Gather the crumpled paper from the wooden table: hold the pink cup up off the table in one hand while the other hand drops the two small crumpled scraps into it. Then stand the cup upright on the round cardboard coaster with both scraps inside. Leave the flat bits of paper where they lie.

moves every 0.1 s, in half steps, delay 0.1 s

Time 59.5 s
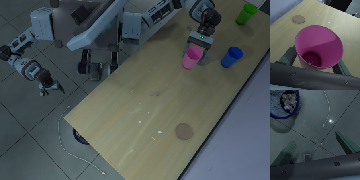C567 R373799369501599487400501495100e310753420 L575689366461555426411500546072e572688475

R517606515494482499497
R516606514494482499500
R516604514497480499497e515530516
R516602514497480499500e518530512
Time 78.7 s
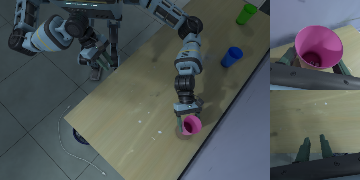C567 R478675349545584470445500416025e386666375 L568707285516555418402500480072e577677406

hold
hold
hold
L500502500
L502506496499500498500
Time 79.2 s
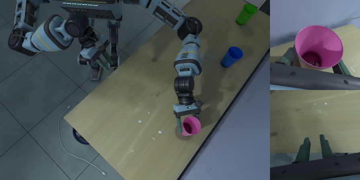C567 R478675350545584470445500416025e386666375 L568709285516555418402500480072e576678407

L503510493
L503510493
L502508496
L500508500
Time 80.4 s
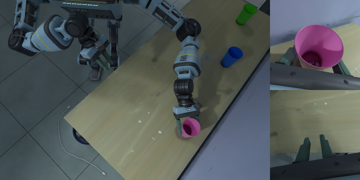C567 R478675349545584470445500416025e386666375 L569713284517554418402500480072e575680406

hold
hold
L500500500500500500538
hold
hold
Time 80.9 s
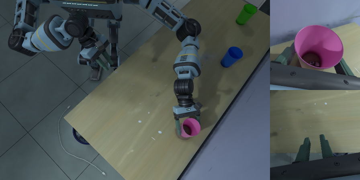C567 R478675350545584470445500416025e386666375 L569713284517554418402500480089e575680406

hold
hold
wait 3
L497496507
L496488517
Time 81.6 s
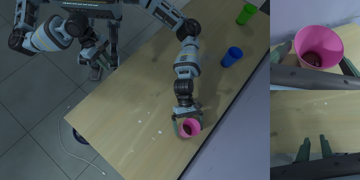C567 R478675350545584470445500416025e386666375 L569713284517554418402500480110e575680406

L493476533
L490466547
L486452556502502499500
L485444562
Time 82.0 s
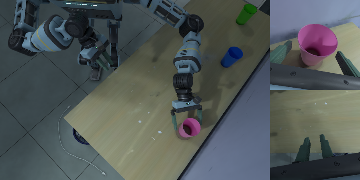C567 R478675349545584470445500416025e386666375 L567708291517554417402500480110e580677411

L488444555
L489452543
L494466528
L496478517
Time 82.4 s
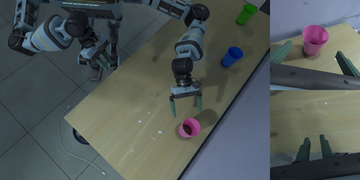C567 R478675350545584470445500416025e386666375 L565697302517554418402501481110e585669420

L497490507
hold
hold
hold
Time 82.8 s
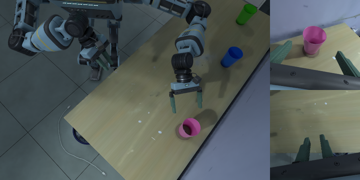C567 R478675350545584470445500416025e386666375 L564694305516554418402501481110e586667422

hold
hold
hold
hold
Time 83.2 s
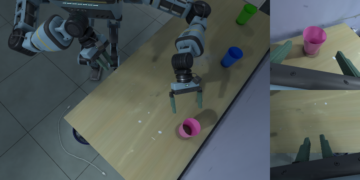C567 R478675350545584470445500416025e386666375 L565694304516554418402501481110e586667422

hold
hold
hold
hold
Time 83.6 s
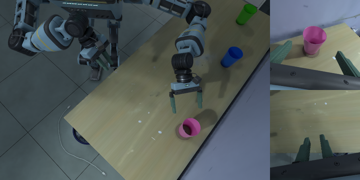C567 R478675350545584470445500416025e386666375 L565694304517554418402501481110e586667422

done
